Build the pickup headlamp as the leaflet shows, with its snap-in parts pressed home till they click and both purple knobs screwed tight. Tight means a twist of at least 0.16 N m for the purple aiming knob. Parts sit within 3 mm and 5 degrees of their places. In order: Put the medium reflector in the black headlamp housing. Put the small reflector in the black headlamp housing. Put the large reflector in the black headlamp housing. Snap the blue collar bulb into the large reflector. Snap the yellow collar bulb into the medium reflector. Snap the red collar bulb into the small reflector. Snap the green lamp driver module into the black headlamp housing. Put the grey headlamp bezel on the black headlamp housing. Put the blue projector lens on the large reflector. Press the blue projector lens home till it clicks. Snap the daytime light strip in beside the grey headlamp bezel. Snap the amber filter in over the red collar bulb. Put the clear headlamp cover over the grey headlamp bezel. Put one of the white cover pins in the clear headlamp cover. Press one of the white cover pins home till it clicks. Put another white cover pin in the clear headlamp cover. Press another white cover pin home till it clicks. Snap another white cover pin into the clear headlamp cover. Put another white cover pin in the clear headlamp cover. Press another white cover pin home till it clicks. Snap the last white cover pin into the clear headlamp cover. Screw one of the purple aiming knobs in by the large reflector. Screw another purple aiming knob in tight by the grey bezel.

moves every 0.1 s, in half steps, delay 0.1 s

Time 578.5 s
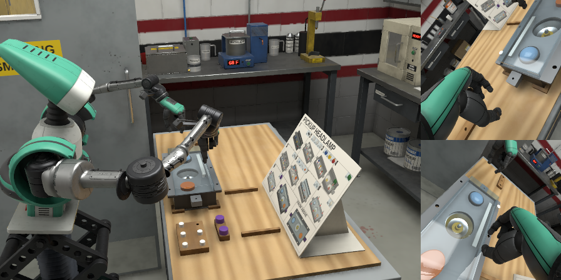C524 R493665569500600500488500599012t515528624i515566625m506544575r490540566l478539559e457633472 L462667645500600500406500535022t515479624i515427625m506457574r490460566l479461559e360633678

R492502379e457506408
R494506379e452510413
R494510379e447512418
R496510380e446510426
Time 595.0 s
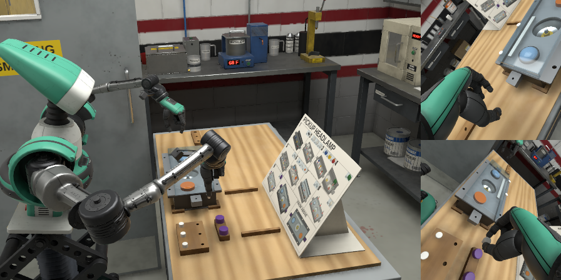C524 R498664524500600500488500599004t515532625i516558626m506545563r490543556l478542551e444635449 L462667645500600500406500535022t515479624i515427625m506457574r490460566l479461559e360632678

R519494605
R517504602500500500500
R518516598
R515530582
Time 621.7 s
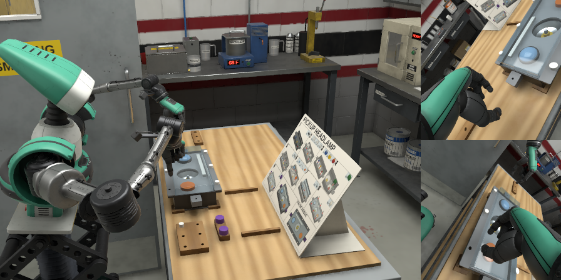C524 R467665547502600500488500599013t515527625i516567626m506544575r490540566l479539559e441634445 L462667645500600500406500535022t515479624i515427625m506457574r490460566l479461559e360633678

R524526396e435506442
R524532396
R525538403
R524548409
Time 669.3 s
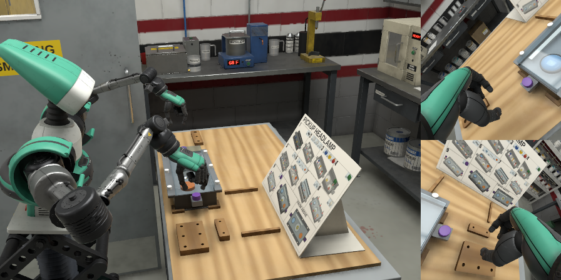C524 R487659515500600500600500496022t514521624i515573625m506543574r490541566l479539560e432629438 L464659648500600500400500507021t515479624i515427625m507457574r490460566l479461559e363634679

hold
hold
hold
hold
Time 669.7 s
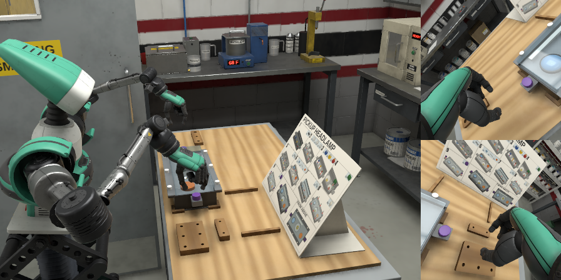C524 R487659515500600500600500495022t514521624i515573625m506543574r490541566l479539560e432629438 L464659648500600500400500507021t515479624i515427625m507457574r490460566l479461559e363634679

hold
hold
hold
hold
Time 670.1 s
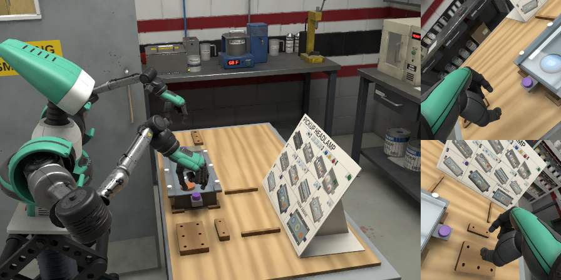C524 R487659515500600500600500495022t514521624i515573625m506543574r490541566l479539560e432629438 L464659648500600500400500507021t515479624i515427625m507457574r490460566l479461559e363634679

done
